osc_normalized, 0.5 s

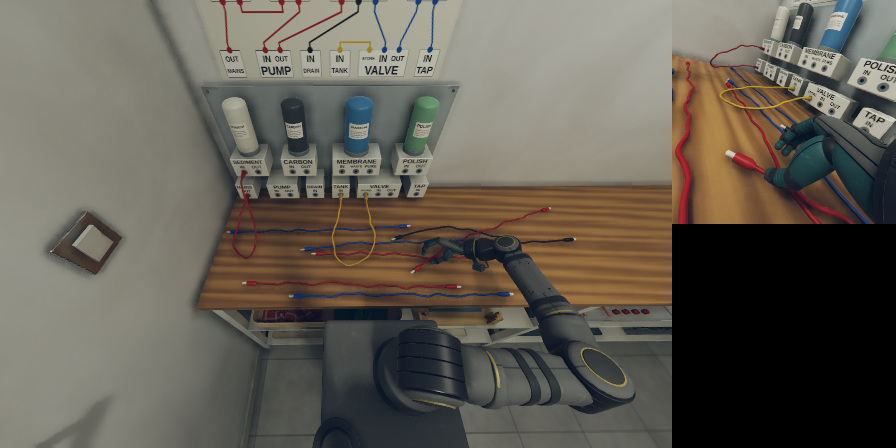R 396 -161 864, -12 49 -86, 80 56 20, 26, tips 13 20 104, 20 58 105, 6 59 105. Base. Head 0 52. Camera 14 157 1536, 61 0 -79, 0 -100 0

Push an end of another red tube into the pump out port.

[-0.115, 0.155, -0.181, -0.002, -0.002, 0.042, 0.79, -0.003, 0.009, 0.002, 0.000, -0.013, 0.003, 0.000, -0.018, 0.004, 0.000, 0.000, 0.000, 0.000, 0.000]
